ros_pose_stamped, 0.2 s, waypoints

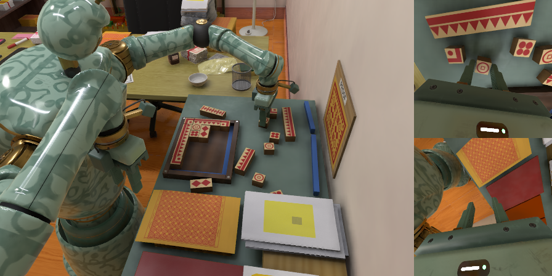R 338 -221 1041, 0 -1 -100, 94 -33 0, 39. L 606 268 829, 1 0 -100, -26 -96 -1, 35. Base. Camera 593 -574 1511, -17 72 -68, 98 17 -6
right_pose: {position: {x: 0.3376, y: -0.2206, z: 1.0410}, orientation: {x: 0.816, y: 0.577, z: -0.002, w: 0.004}}
right_gripper: {position: 0.0391}
left_pose: {position: {x: 0.6058, y: 0.2684, z: 0.8293}, orientation: {x: -0.991, y: 0.134, z: -0.006, w: 0.002}}
left_gripper: {position: 0.0351}
base: {forward: 0.0000, left: 0.0000, turn_left: 0.000}

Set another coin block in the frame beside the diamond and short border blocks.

right_pose: {position: {x: 0.3374, y: -0.2206, z: 1.0410}, orientation: {x: 0.816, y: 0.578, z: -0.002, w: 0.004}}
left_pose: {position: {x: 0.6053, y: 0.2685, z: 0.8286}, orientation: {x: -0.991, y: 0.134, z: -0.006, w: 0.002}}
left_gripper: {position: 0.0198}
